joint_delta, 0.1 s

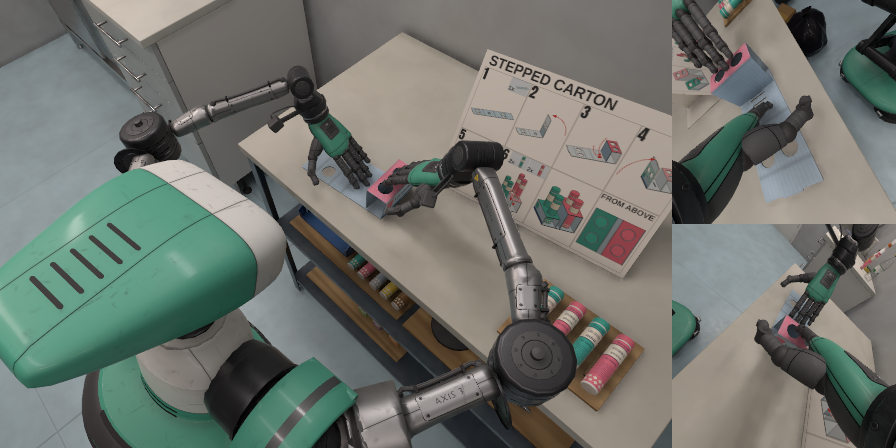R joints 109 37 -88 85 -69 70 141, 564 -64 77, 1 -11 -99, 9 99 -11, 60, tips 90 72 72, 27 144 96, 5 150 105, -18 145 98, -39 124 84. L joints 95 50 -77 85 100 -82 -54, 567 223 17, 0 28 -96, -6 96 27, 63, tips 90 -72 73, 26 -143 97, 4 -157 98, -18 -147 96, -39 -125 83. Torso joints 147. Base. Camera 59 -368 878, 37 44 -82, 65 -75 -10

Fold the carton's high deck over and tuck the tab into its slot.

R499490491490493510498500t500500500i500500500m503501499r500499500l500500499 L505486485492478486511485t500500500i500500500m500513514r500500499l500500500 T499 B500500500
